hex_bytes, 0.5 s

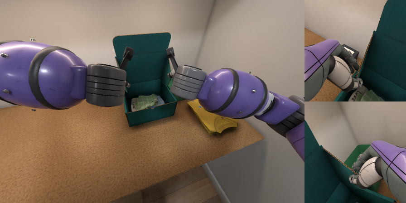R 82 244 404, -44 57 69, 84 0 54, 0, tips 16 40 123, 21 56 125, 4 54 125, -12 59 121. L -114 246 337, 32 70 64, 90 0 -44, 19, tips 14 -29 124, 21 -63 125, 4 -64 125, -13 -65 121. Base. Head 0 46. Camera 465, 0 72 70, 100 0 0

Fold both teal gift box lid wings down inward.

63E7C482C800800800FFF8008008008008008008008008008008008006698908A57AD75F856C9B80D7FC80C8027E280A8007ED7FF800800800800800800800800
